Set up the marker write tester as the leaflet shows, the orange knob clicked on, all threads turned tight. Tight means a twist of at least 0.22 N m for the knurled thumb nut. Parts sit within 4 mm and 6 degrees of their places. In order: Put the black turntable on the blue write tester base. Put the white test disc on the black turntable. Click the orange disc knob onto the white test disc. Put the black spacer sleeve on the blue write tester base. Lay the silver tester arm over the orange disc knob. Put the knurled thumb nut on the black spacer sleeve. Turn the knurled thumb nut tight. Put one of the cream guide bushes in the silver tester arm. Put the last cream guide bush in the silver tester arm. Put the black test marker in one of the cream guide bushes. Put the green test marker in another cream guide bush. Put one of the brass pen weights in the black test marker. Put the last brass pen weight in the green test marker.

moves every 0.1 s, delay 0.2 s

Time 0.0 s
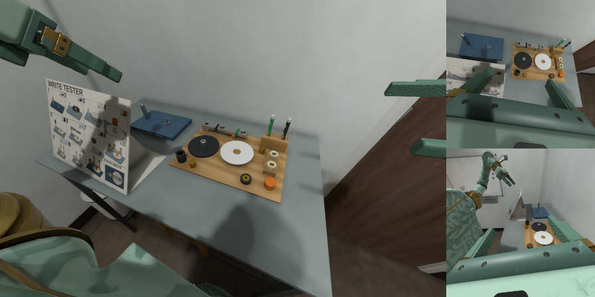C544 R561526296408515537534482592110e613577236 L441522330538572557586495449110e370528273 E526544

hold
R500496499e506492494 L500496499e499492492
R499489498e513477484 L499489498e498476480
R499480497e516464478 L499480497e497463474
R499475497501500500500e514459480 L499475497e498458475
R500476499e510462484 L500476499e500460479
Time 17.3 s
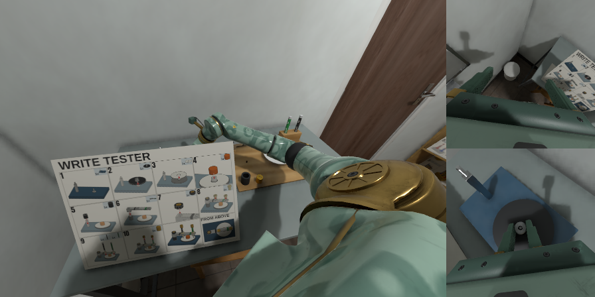C541 R466613375446582522537499593023e561580336 L383523213460573556578495562110e425516121 E457541

hold
R501496500
R501484500
R502470499500501501521
R507459498499503503500
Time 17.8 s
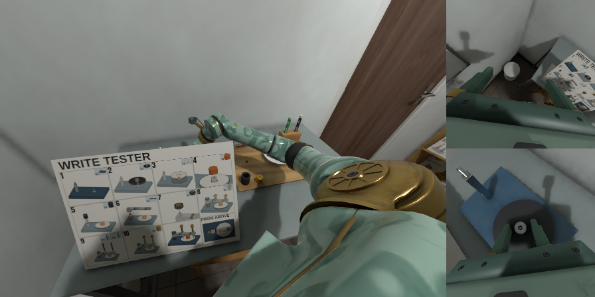C541 R466613375447582522537499593041e561580336 L383523213460573556578495562110e425516121 E457541

R513455497498505505500
R523468496496509509500
R530484495494512512500
R533497495493514513500
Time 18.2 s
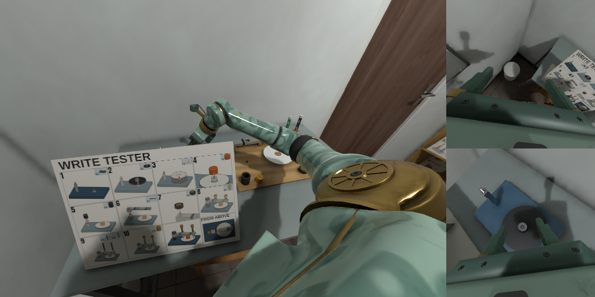C541 R469598375444580524541501591062e565574338 L383523213460573556578495562110e425516121 E457541

R533501495494514513500e542505475
R533502495494514513500e541506471
R533502495494514513500
R534503495494514513500
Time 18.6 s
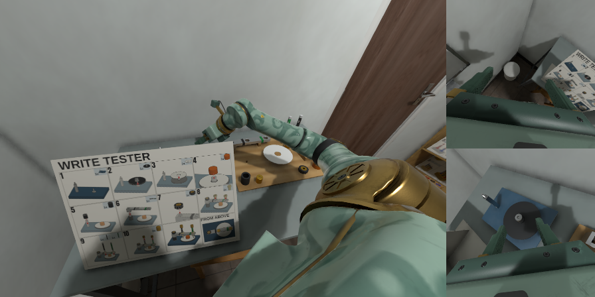C541 R482594372436571529555517581062e582574331 L383523213460573556579495562110e425516121 E457541

R534503495494514513500
R534503496494514514500
R535503496494515513500
R536503496494515513500
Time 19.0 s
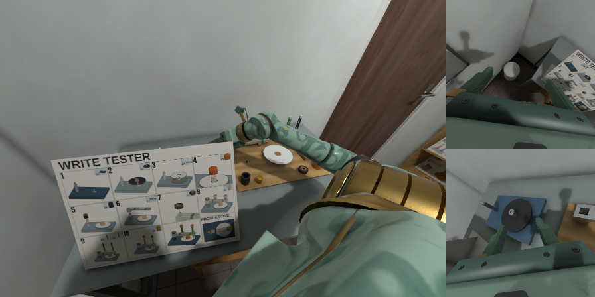C541 R495595370429561536565535567062e596579316 L383523214460572556579495562110e425516121 E457541

R536503496495515513500
R536504496495514513500
R537504495494514513500
R539504495494515513500
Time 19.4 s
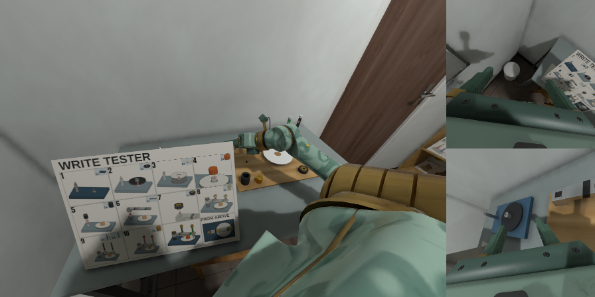C541 R509595368427550547568553550062e600590295 L383523214460573556579495562110e425516121 E457541

R539504495494515513500
R539504495494514514500
R540505495494514514500
R541504494494514513500
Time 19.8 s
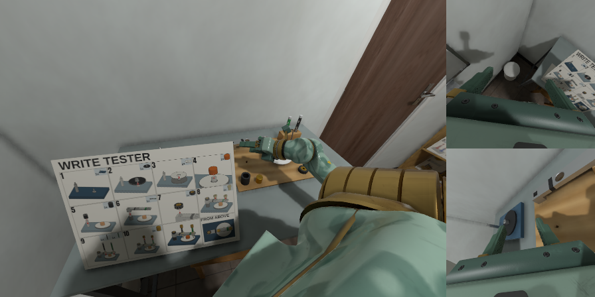C541 R525596366429541558565569531062e600596275 L383523214460573556578495562110e425516121 E457541

R541504494494514513500
R541504494495514513500
R541504494495514513500
R542504494494514513500
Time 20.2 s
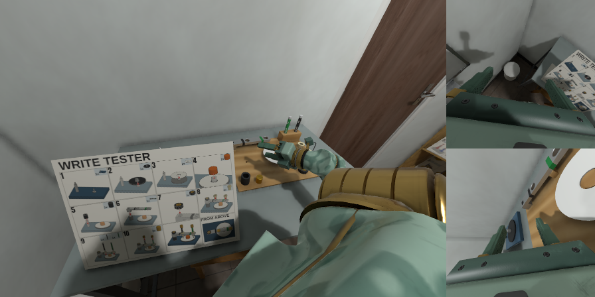C541 R540597364434534567556582514062e596598258 L383523214460573556578495562110e425516121 E457541

R542504494494514514500
R541505494494514514500
R538507495494515513500
R530513496494514513500
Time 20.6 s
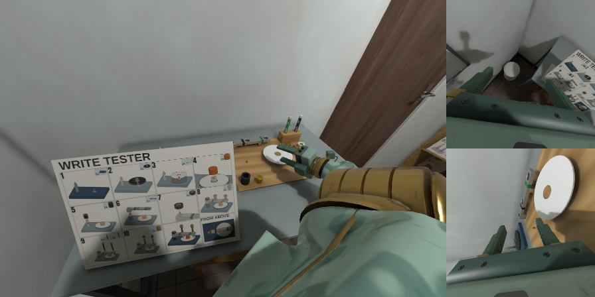C541 R559599361444527578538592495062e590599247 L383523214460572556578495562110e425516121 E457541

R521519498495513512500
R512521499496511510500
R505519500497508507500
R501511500
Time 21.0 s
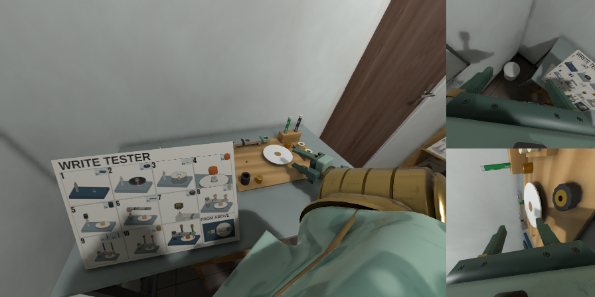C541 R572603359454525585520596483062e583601241 L383523214460572556578495562110e425516121 E457541

hold
R500500500500500500500
hold
R499500502
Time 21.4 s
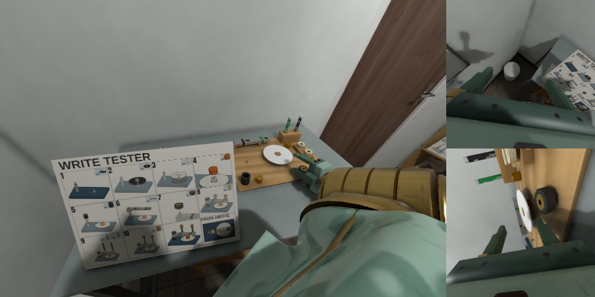C541 R574609359460524589510597478062e579603240 L383523214460572556578495562110e425516121 E457541

R495500507
R491501512
R490503515
R492504515
R493504515
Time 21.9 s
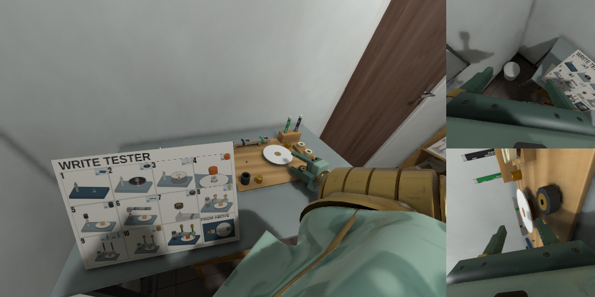C541 R572610362460524589510597478062e579605242 L383523214460572556578495562110e425516121 E457541

R494503513
R497502508499501500500
hold
R500499500500500500500
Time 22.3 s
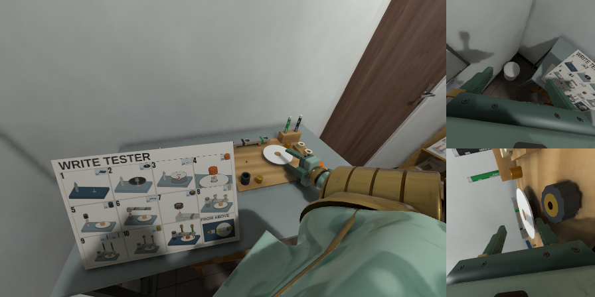C541 R569611368460524589510597478062e579607248 L383523214460572556578495562110e425516121 E457541

hold
hold
hold
hold
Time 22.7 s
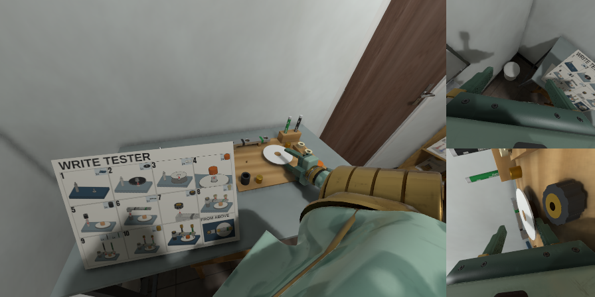C541 R568611369461524589510597478062e579607249 L383523214460572556578495562110e425516121 E457541

hold
R501500500
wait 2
R500500500500500500460
R500500500500500500460
R500500500500500500460
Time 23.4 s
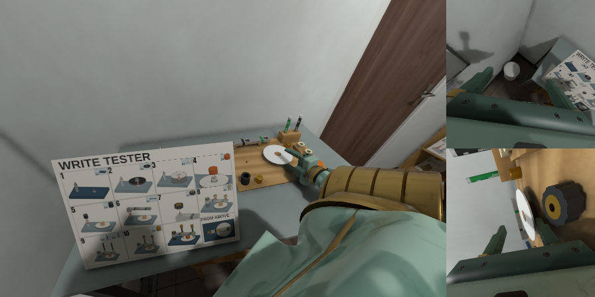C541 R569611369461524589510597478062e579607249 L383523214460572556578495562110e425516121 E457541

R500499500500500500478
hold
R499491500
R498479500500499500500
